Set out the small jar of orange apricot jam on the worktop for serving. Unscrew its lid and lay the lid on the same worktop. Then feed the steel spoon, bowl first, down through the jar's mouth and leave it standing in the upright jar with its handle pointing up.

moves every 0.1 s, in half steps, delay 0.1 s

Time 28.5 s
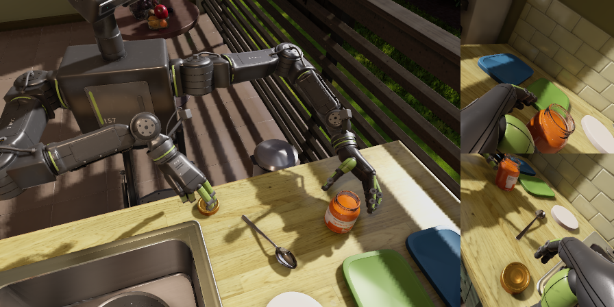C547 R476659365514599505571493430079t515499624i524593625m506593625r490541560l478540554e380618348 L572658362450537422416500554096t515514622i521397625m504394626r487394622l472399604e544632481

R444448495510520473500r500500502l500500502 L528462548
R444448495510520473500r500500502l500500502 L516474529500500500500l500501501
R446450494510518473500 L507486515t500499500l500499500
R450456494510516475500r500500502
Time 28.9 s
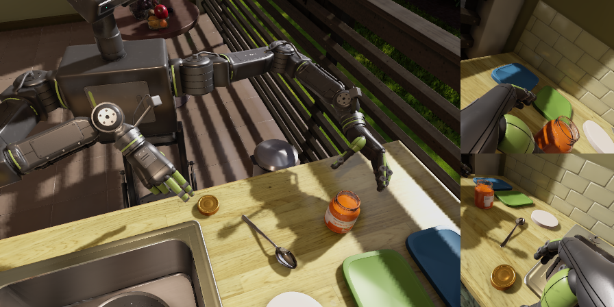C547 R465648365535593508558485420075t515502624i524591625m506592625r490541564l478540558e363619347 L579650372450537421415500553096t515513623i521394624m504394625r487393622l472397603e540632487

R462468497507512483500r500500501
R476480498505508490500l501499501
R490488499
hold
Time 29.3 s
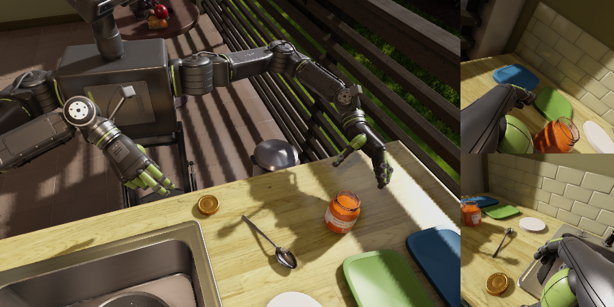C547 R457640364549587509548482414075t515502624i524591625m506592625r490540566l478540559e353620348 L579650373450537421415500553096t515512623i521394624m504394625r487393622l472397603e540632487

R498498500500500500500
hold
hold
hold
hold
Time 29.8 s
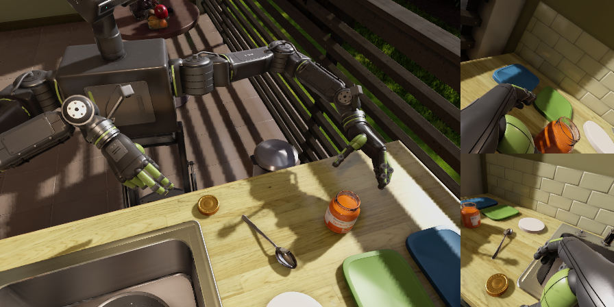C547 R457640364549587509548482414075t515502624i524591625m506592625r490540566l479539560e353620348 L579650373450537421415500553096t515512623i521394624m504394625r487393622l472397603e540632487

R500500500
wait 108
Lm500504500
Li498500500m500521497r500516501l500503502
Li496500500m501548481r501543492l502530506
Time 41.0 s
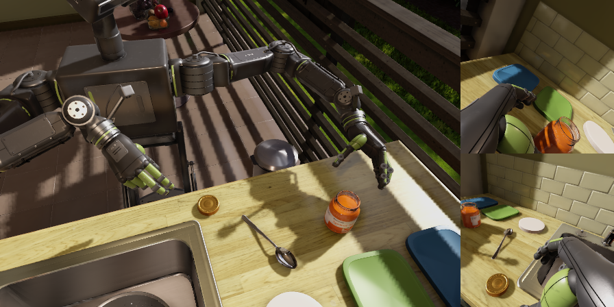C547 R457640363549587509548482414075t515502624i524591625m506592625r490540566l479539560e353620348 L579650373450537421415500553096t515512623i521394624m504394625r487393622l472397603e540632487

Li495501500m502555458r502563465l506558491
Lm502539454r503549448l507559462
Li498500500r502524456l504534453
Lr501504479l501508468
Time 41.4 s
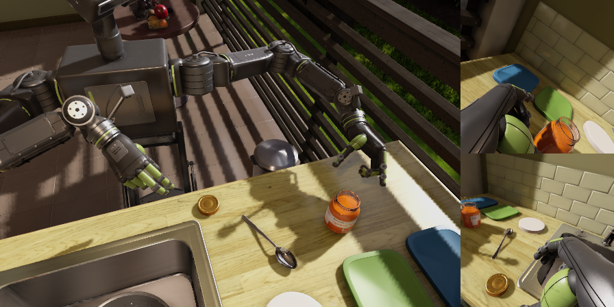C547 R457640363549587509548482414075t515502624i524591625m506592625r490540566l479539560e353620348 L579650373450537421415500553074t515512623i516394624m505453588r489456591l478453595e540632487

Lm500501496l500499487
Lr500500498
Lr500500498l500499497
Lr500500498l500500498
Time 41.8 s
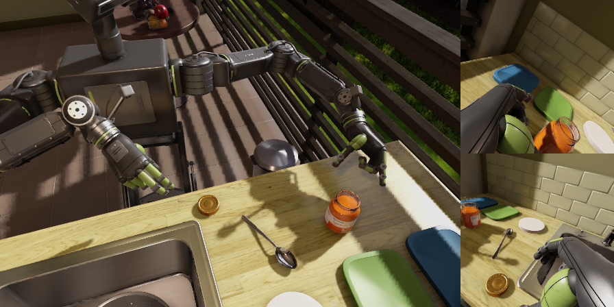C547 R457640363549587509548482414075t515502624i524591625m506592625r490540566l479539560e353620348 L579650373450537421415500553072t515512623i515394624m506456575r490460569l479461561e540632487

Lr500500498l500500499
L496496500t500489502i500505502r500499498
L494490498504506494500t500483500i500511502
L490480495509514491500t500483497i500511501
L483466491513526483500t500487492i500512497
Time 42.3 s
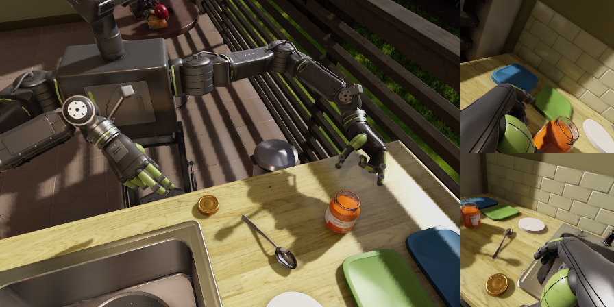C547 R457640364549587509548482414075t515502624i524591625m506592625r490540566l479539560e353620348 L578649372449540424417501556055t515500624i515402626m506456575r490460566l478461560e541632487

L473452484520536474500t501487484i500510492
L469446481525542470500t501490486i501514483
L464446479525546468500t501489490i501511485
L456452476523546466500t500490496i501510490
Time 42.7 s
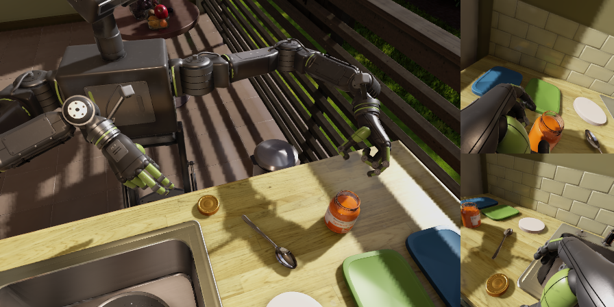C547 R457640364549587509548482414075t515502624i524591625m506592625r490540566l479539560e353620348 L573640370441560447436505577031t517484608i516420614m506456575r490460566l478461560e545627479

L446462473521546464500t500494499i501510497
L436474473517548461500i500505500
L426484470513548461500i500505500
L415496465509548461500i500503500
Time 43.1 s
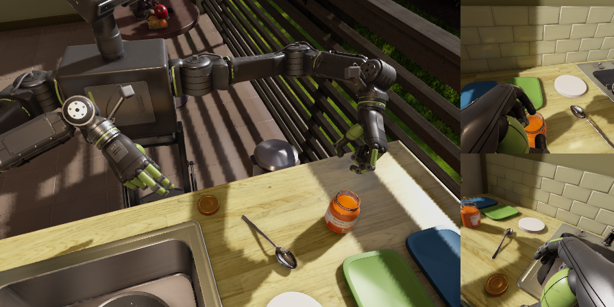C547 R457640363549587509548482414075t515502624i524591625m506592625r490540566l479539560e353620348 L562634365447582477468506595019t517477606i517429608m506456575r490460566l478461560e550624465

L407508462507546458500
L405518462503546458500i500502499
L405526464499546460500t500493498i501507497m500500497r500500498l500500498
L410534469495546459500t500498499i500502499m500500499r500500499l501500500
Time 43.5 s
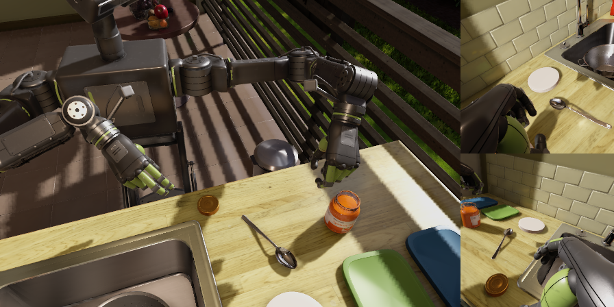C547 R457640363549587509548482414075t515502624i524591625m506592625r490540566l479539560e353620348 L543638358470595496504506600017t517477606i517432607m506456574r490460566l478461559e552622454

L418542473491546459500t501493498i501506498m500500498r500500498l501500498
L430548478487546461500t500501501i499496502m500500502r500500501l500500501
L437554483485546463500l500500501
L449560488481546464500
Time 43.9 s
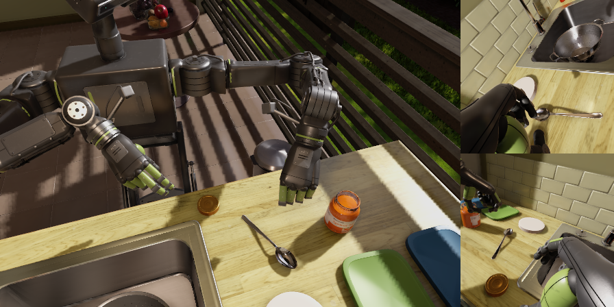C547 R457640363549587509548482414075t515502624i524591625m506592625r490540566l479539560e353620348 L528648352499600494540506592011t517472605i518435607m506457573r490460565l479461559e553622447

L457564490479546464500
L462564493479544466500
L466558495478542470500
L476544498484532479500
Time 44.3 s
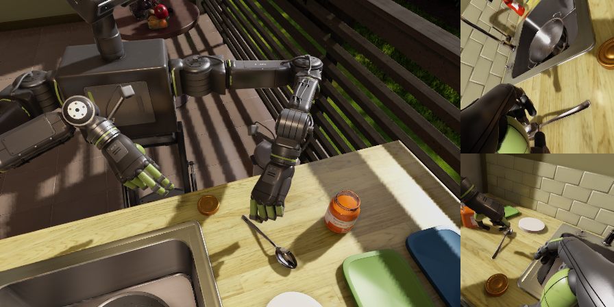C547 R457640363549587509548482414075t515502624i524591625m506592625r490540566l479539560e353620348 L520662349519595476569504572015t517474606i517432608m506457574r490460566l479461559e553623446

L484526499491518487500
L492512499495508494500
hold
L498498502500500500500
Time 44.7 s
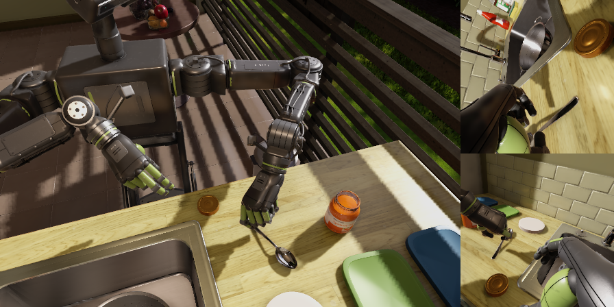C547 R457640363549587509548482414075t515502624i524591625m506592625r490540566l479539560e353620348 L517667348524591467578502563015t517474606i517432608m506457574r490460566l479461559e553624447

hold
L496498502
L492508497500502500500
L486520495
L486528495500502500500
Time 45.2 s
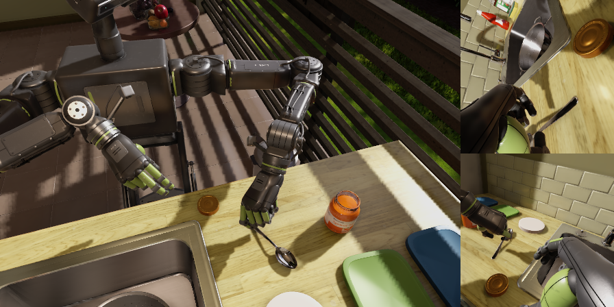C547 R457640363549587509548482414075t515502624i524591625m506592625r490540566l479539560e353620348 L517668348524591467578502562015t517474606i517432608m506457574r490460566l479461559e553624446

L488530497500502500500
L494528500e500498496
L498522502
L498512502
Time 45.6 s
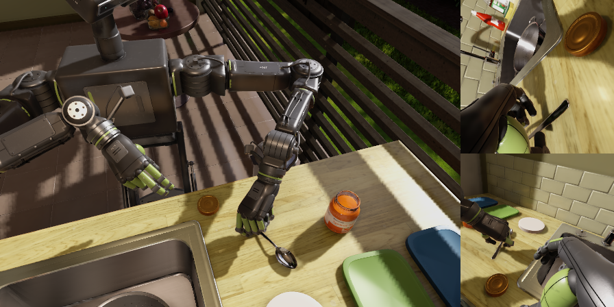C547 R457640363549587509548482414075t515502624i524591625m506592625r490540566l479539560e353620348 L515675347523591467579502561015t517474606i517432608m506457574r490460566l479461559e553625445

hold
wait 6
L498498502
L498502502
L498506502
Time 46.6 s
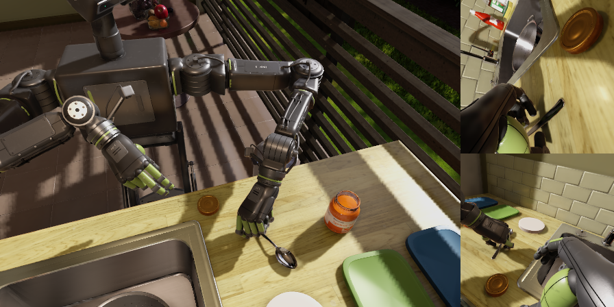C547 R457640363549587509548482414075t515502624i524591625m506592625r490540566l479539560e353620348 L515676347523591467579502561015t517474606i517432608m506457574r490460566l479461559e553625444

L498508502
Lt501495500i501505500
L496500502
Li501505500
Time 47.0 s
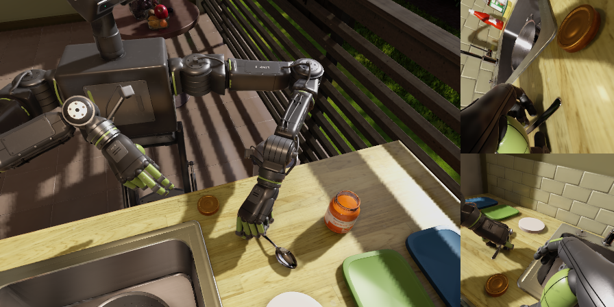C547 R457640363549587509548482414075t515502624i524591625m506592625r490540566l479539560e353620348 L515678347523591467579502561014t517473606i517432608m506457574r490460566l479461559e553625444

Li500505500
Li500505500
Lt500503500
L500502502t500504500i501505500
